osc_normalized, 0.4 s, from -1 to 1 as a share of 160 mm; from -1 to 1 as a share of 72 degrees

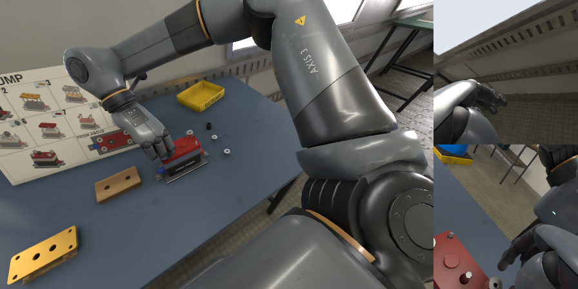R 426 -58 954, 1 -1 -100, -94 -33 0, 16, tips 17 24 123, 26 69 125, 6 44 75, -13 40 66. L 313 567 1011, 0 1 -100, -70 -71 -1, 96, tips 17 13 122, 29 -106 123, 6 -107 125, -18 -107 121. Base. Camera 118 -41 1284, 57 -35 -74, -52 -85 0

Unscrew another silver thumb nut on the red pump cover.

[0.024, 0.003, 0.000, 0.003, -0.002, -0.703, 0.68, 0.000, 0.000, 0.000, 0.000, 0.000, 0.000, 0.000, 0.000, 0.000, 0.000, 0.000, 0.000, 0.000, 0.000, 0.000, 0.000, 0.000, 0.000, -1.00, 0.000, 0.000, 0.000, 0.000, 0.000, 0.000, 0.000, 0.000, 0.000, 0.000, 0.000, 0.000, 0.000, 0.000, 0.000]
